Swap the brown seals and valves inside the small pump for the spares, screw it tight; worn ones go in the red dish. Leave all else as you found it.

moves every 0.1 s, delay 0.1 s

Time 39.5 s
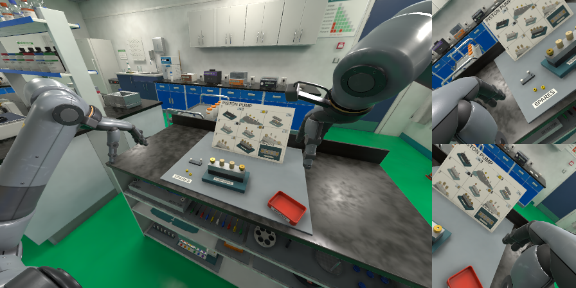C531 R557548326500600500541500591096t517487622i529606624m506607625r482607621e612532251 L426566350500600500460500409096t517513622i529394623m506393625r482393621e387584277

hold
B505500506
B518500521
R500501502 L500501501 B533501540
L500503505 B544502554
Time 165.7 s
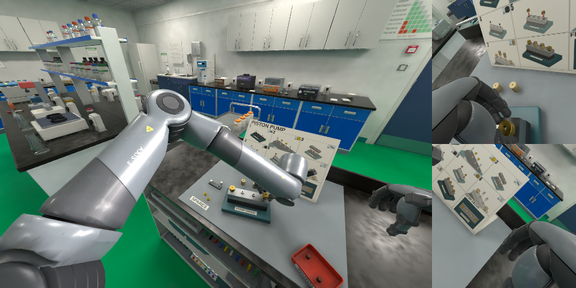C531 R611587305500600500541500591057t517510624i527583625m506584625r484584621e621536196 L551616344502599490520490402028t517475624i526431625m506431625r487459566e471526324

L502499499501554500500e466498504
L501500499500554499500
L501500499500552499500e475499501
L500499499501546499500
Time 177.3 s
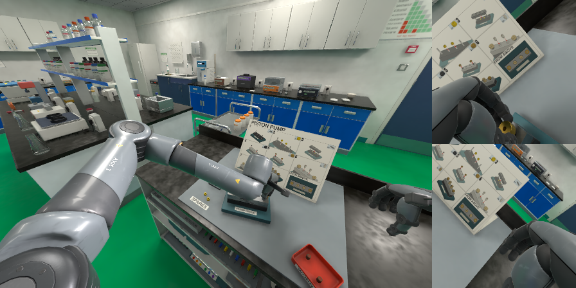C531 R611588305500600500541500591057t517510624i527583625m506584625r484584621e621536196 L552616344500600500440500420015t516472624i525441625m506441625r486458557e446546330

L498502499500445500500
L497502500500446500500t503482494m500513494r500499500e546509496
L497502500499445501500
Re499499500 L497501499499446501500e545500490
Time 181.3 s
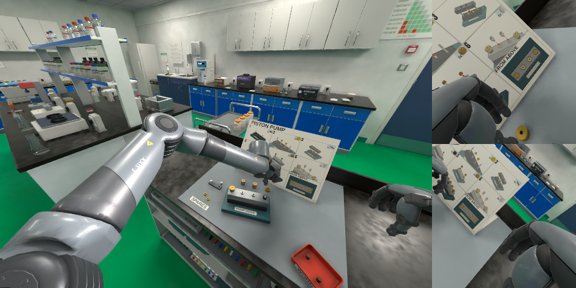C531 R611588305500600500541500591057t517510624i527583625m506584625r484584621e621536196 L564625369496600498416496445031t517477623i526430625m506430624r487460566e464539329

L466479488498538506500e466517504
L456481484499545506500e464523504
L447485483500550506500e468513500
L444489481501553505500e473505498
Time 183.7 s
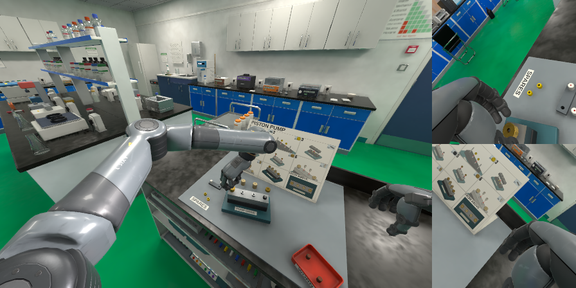C531 R611588305500600500541500591057t517510624i527583625m506584625r484584621e621536196 L518612356510599505590489543030t517477623i526430625m506430624r487460566e456544331

L498506497e500498500
L499508498
L500507499
L500507500
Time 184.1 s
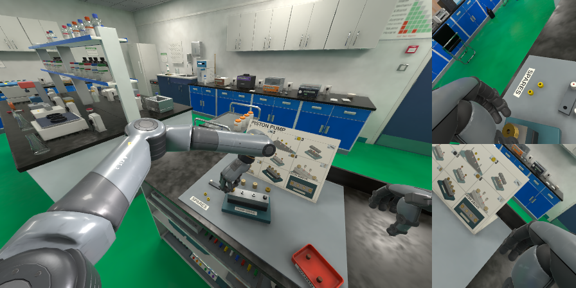C531 R611587305500600500541500591057t517510624i527583625m506584625r484584621e621536196 L517614355510599505589489543030t517477623i526430625m506430624r487460566e456544331

L500507500t500498500i500503500m500502500
L500505500t500495500i500505500m500504500
L500503500500500501500i500505500m500504500
Lt500501500i499505500m500504500
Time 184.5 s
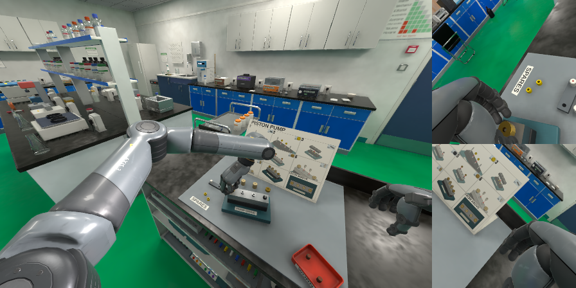C531 R611587305500600500541500591057t517510624i527583625m506584625r484584621e621536196 L517617355510599505589489543028t517476623i525432625m506431624r487460566e456546331

Li499505500m500504500
Lt500501500i499505500m500504500
Li499506500m500504500
Li499506500m500504500
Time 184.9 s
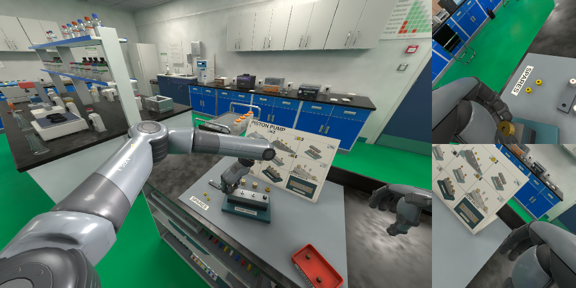C531 R611587305500600500541500591057t517510624i527583625m506584625r484584621e621536196 L517617355509599505590490543022t517476624i525439625m506437624r487460566e456546331

L500500500i500501499m500504500
Li500500499m500505500
Lt501488498i499508498m500504499
Lt503468489i498519493m500512493r500499498
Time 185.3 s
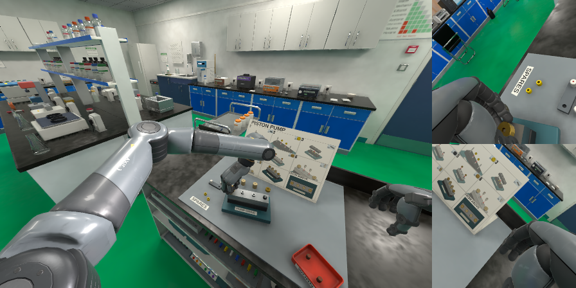C531 R611587305500600500541500591057t517510624i527583625m506584625r484584621e621536196 L517617355509599505590490543019t517476624i525441625m506441625r487460566e456546331

Lt506453477i498527488m500520487r500500497
Lt505458480i498524489m500519489r500500497
Li498521490r500500497
Lt504457477i498521489m500522487r500500497
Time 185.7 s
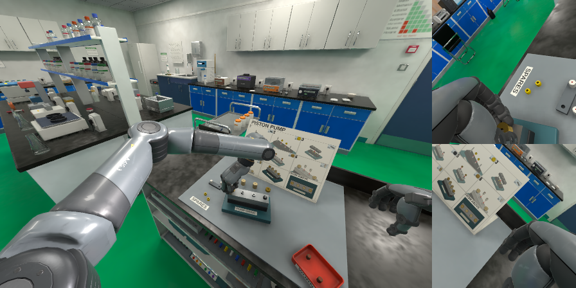C531 R611587305500600500541500591057t517510624i527583625m506584625r484584621e621536196 L517618355509599505589490544010t518471623i524447624m506441624r487460564e456546330

Lt506451470i498524486m500526484r500500497
L501499497500497499500r500500497
L501499497500494499500
L502499497500491500500i498523487r500499498
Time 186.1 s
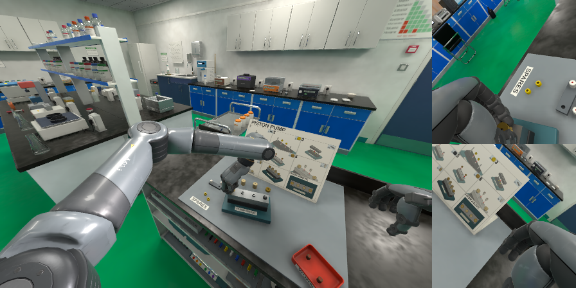C531 R611588305500600500541500591057t517510624i527583625m506584625r484584621e621536196 L517618355509599505589490545009t518470623i524448624m506441624r487460560e456546331

L502499497500488500500
L502499496500486499500
L502499497500486499500t505452470r500499498
L503499497500486500500
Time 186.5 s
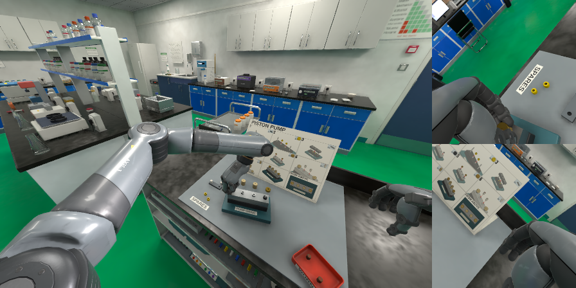C531 R611587305500600500541500591057t517510624i527583625m506584625r484584621e621536196 L517618355508599506581490557009t518470623i524448623m506441624r487459558e456547331

L503499497500486500500
R501500499 L503499496500486499500
L504499496500486499500i498520489m500528483r500499500e498498500
L504498496500486499500e498497500
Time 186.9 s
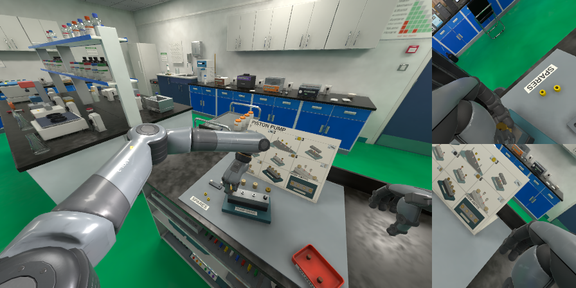C531 R611587305500600500541500591057t517510624i527583625m506584625r484584621e622536196 L517618355506600508567490573008t516470623i524450623m506439624r487458556e455548331

L504498496500488499500e497498500
L504499497501492500500i499518490m500529482
hold
hold
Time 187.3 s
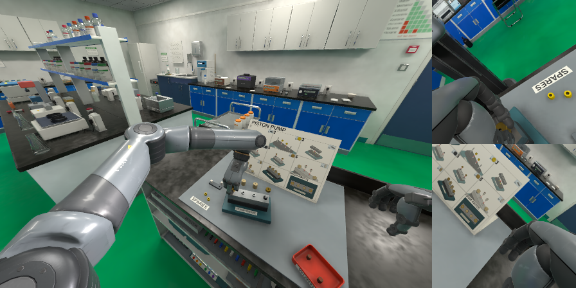C531 R611587305501600500541500591057t517510624i527583625m506584625r484584621e622536196 L517618355505600509552490585008t514469622i524451622m506439624r486457556e455547331

L504498497500500499500
Lt510452470i499516491m500530481
hold
L505498497501497499500
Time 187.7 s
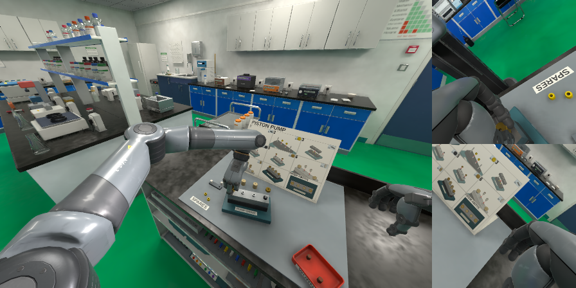C531 R611588305500600500541500591057t517510624i527583625m506584625r484584621e622536196 L517618355505600508551490586008t514469622i524451622m506439624r486457556e455547331

L505498497501493499500
L506498497501490499500
L506498497500489500500
L506498497500489499500
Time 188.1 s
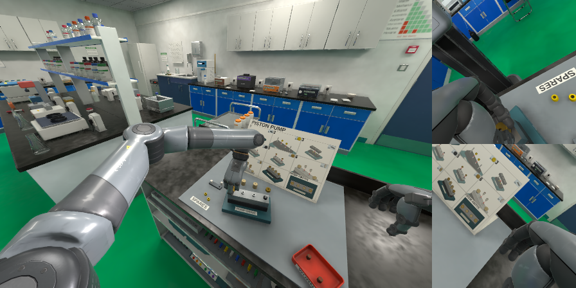C531 R611587305501600500541500591057t517510624i527583625m506584625r484584621e622536196 L517618355504599509543490590008t514469622i524451622m506439624r486457556e454547331

L506498498501489499500
L506498498
hold
hold
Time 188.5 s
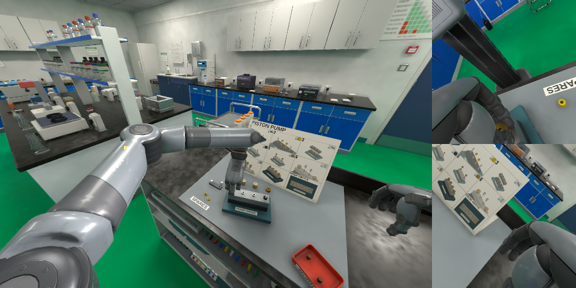C531 R611587305501600500541500591057t517510624i527583625m506584625r484584621e622536196 L517618354503600510530490595008t514469622i524451622m506439624r486457556e452548331

L505498498501485499500t510455473i499514493m500527484
L504498498501469499500t509460479i499511495m500525486e485496500
L505498499500458499500t508466484i499507497m500522488e477493497
L505498500500449500500t506472489i500505498m500519491e472492496
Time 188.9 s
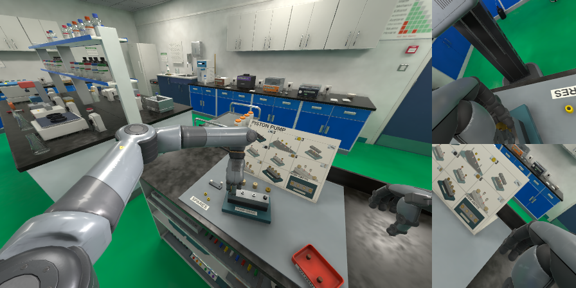C531 R611587305500600500541500591057t517510624i527583625m506584625r484584621e622536196 L517618354501599510508490599008t516469622i524450623m506439624r486457556e448547331

L505498502501445500500t504476490i500504498m500517491e466490493
L505498503501445499500t503478492i500504498m500516492e464488490
L504498504501445499500t502481493e466485488
L504498505501446499500t501482494m500515493e470481486
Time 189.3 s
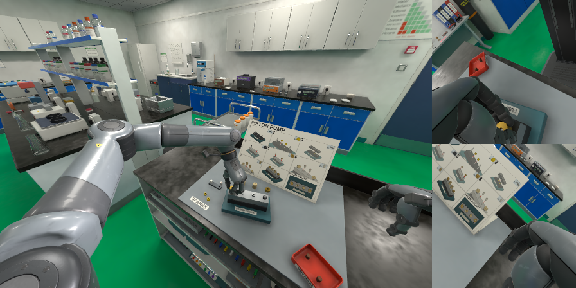C531 R611587305500600500541500591057t517510624i527583625m506584625r484584621e622536196 L517618353492599508436489576009t519468622i524447624m506438624r486457556e434543328

L502498506501450499500t500483495i500504499e476482487
R500501502 L501498507501455499500e484479488
L500498507500458499500t500484495i500503499e490477489
L499499507500461499500e493482491
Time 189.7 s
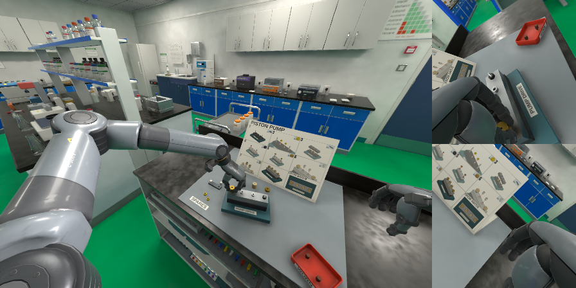C531 R611588305500600500541500591057t517510624i527583625m506584625r484584621e621537197 L518618352488599502403488520010t519469623i524447624m506438624r486457556e424535323

L498499506501463499500e492494494
L497500505501462499500t499484495e487511497
L496501505500458500500t499485495e487522500
L494501505500455500500
